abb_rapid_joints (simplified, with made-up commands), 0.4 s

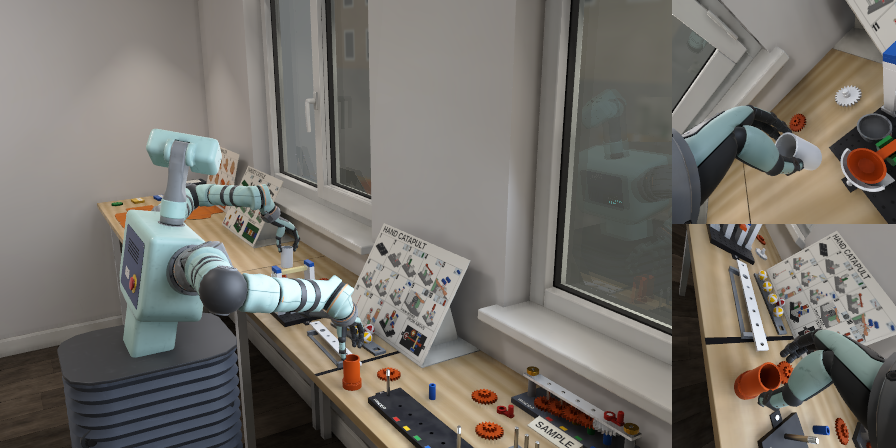R joints 118 127 -124 127 118 -43 -16, 385 -395 100, 0 0 -100, 81 59 0, 57, tips 13 4 105, 17 74 105, 4 74 105. L joints 71 83 -47 126 96 -95 94, 498 254 158, -9 -1 -100, -99 -5 9, 34, tips 12 -18 106, 21 -64 105, 3 -65 105. Torso joints 168. Base. Camera -274 -1656 816, 43 86 -27, 89 -46 -3
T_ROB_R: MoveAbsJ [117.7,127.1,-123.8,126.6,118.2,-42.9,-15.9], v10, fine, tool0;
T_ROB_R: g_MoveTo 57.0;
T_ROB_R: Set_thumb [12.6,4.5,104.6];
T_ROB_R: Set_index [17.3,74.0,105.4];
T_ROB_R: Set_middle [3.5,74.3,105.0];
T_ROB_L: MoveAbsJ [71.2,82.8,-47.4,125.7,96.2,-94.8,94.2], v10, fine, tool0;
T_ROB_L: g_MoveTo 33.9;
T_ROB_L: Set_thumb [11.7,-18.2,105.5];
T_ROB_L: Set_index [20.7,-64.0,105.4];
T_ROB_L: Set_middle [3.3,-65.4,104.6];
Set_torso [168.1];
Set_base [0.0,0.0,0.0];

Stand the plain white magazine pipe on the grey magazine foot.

T_ROB_R: MoveAbsJ [117.7,127.2,-123.9,126.6,118.3,-42.9,-16.1], v10, fine, tool0;
T_ROB_R: g_MoveTo 57.1;
T_ROB_R: Set_thumb [12.7,4.0,104.5];
T_ROB_R: Set_index [17.3,74.2,105.4];
T_ROB_R: Set_middle [3.6,74.3,105.0];
T_ROB_L: MoveAbsJ [86.5,68.3,-60.2,121.0,104.0,-115.0,127.3], v200, fine, tool0;
T_ROB_L: g_MoveTo 19.3;
T_ROB_L: Set_thumb [12.2,-30.2,103.3];
T_ROB_L: Set_index [19.9,-58.3,104.6];
T_ROB_L: Set_middle [3.6,-59.3,102.8];
Set_base [0.1,-0.2,0.0];
